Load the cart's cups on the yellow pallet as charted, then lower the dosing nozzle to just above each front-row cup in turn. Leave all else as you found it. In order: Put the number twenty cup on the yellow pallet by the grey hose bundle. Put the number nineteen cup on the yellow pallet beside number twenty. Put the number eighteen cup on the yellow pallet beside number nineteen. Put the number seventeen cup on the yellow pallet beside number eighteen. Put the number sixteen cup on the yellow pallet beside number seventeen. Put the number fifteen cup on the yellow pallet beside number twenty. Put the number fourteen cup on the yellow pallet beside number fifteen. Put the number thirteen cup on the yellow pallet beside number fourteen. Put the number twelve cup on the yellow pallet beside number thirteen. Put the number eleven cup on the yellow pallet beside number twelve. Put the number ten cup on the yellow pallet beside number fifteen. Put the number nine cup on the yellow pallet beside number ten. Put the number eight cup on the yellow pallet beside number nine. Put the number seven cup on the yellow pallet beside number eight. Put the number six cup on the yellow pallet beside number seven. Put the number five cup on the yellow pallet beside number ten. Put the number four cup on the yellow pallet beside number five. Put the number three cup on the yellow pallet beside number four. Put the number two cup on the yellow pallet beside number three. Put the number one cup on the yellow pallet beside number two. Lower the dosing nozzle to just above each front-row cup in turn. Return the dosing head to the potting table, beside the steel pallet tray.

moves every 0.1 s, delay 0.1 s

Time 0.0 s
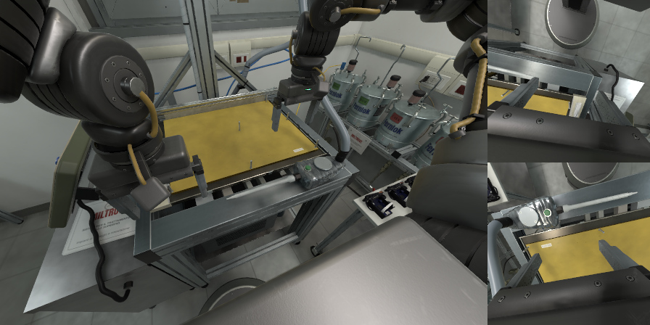C548 R535571354500600500407500464110e590498329 L464568288500600500407500464110e402498282 E479547

hold
R500498500 L500498500
R500492500e500493500 L500493500e500493500
R500485500e500485500 L500485500e500485500
R500478499e500478500 L500477499e500478499
R500473499e499475499 L500473499e500475498
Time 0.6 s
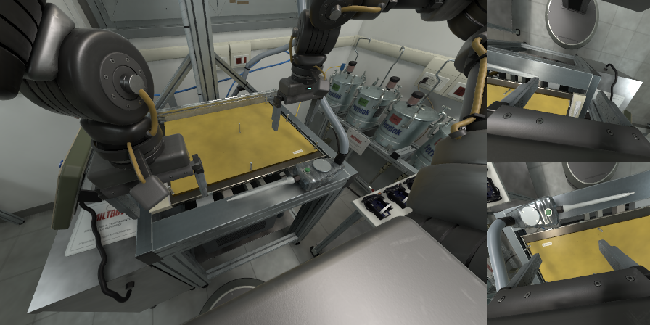C548 R535570354500600500407500464110e590499328 L464568288500600500407500464110e402498282 E479547

R500472499e499475499 L500472500e500474498
R500475500e500476500 L500476500e500476499
R500477500e500477500 L500477500e500477500
R500478500e500477500 L500478500e500478500
R500478500e500478500 L500478500e500478500
